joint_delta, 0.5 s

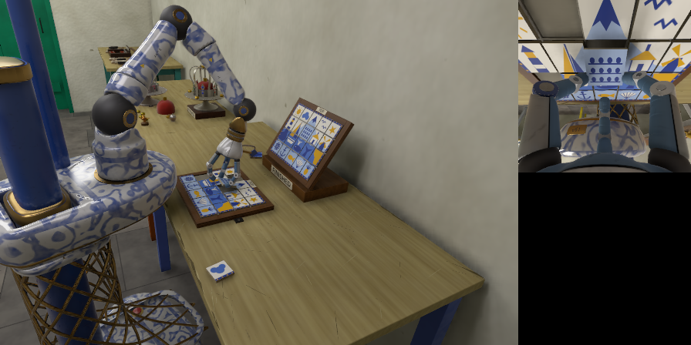R joints -20 46 -45 121 38 54 88, 347 -88 62, -33 11 -94, -73 -65 18, 47, tips 0 -35 147, 32 19 147, -20 12 144. Torso joints 584. Base. Camera -302 -875 626, 65 60 -47, 70 -72 4

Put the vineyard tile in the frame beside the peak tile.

R501483513545538420468485t500510498i489487495m500500500 B500500500
